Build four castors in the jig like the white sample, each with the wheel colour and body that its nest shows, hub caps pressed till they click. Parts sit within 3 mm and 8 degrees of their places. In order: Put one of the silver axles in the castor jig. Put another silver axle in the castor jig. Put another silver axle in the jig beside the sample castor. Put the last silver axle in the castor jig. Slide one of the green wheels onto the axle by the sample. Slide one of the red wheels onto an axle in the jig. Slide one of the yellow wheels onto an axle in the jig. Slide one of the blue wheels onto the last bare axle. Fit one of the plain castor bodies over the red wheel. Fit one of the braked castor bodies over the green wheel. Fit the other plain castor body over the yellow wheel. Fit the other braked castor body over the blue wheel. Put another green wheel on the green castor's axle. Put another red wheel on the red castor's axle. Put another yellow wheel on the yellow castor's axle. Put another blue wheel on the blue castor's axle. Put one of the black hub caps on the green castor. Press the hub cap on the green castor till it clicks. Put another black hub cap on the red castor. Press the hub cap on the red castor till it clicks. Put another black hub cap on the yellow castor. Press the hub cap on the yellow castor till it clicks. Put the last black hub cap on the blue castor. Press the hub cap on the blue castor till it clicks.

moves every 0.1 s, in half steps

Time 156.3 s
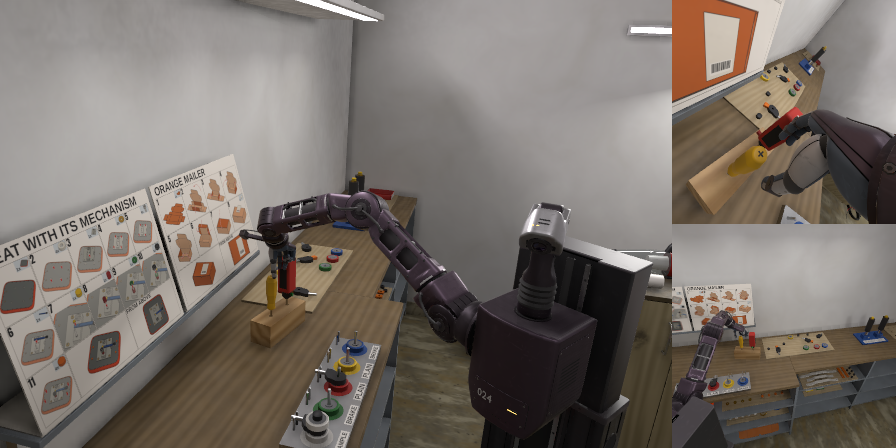C518 R465652594500600500522500597052t513507604i520571605m505571605r492534555l482533550e523591547

B496497500
B496496500
B496496500
B496496500
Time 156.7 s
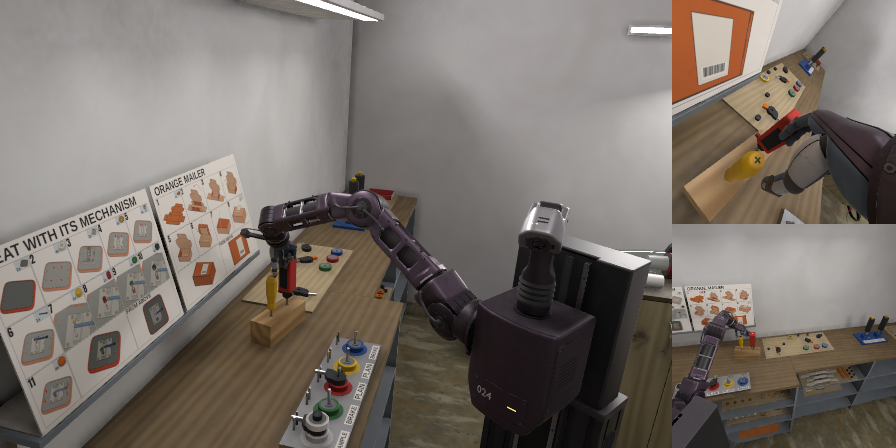C518 R465652596500600500522500597051t513507604i520571605m505570605r492534555l482533550e523591549

Rm500501501 B496496500
Rm500503501 B496496500
Rm500505501 B496496500
Rm501507501 B496497500
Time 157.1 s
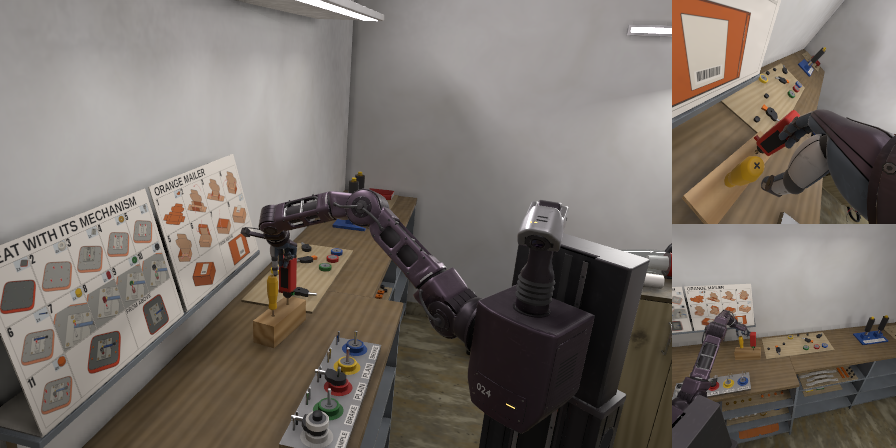C518 R465652597500600500522500597050t513507604i520571605m505568605r492534555l482533550e523591551

Rm501508500 B496496500
Rm501507500 B496496500
Rm500507500 B496496500
B496497500
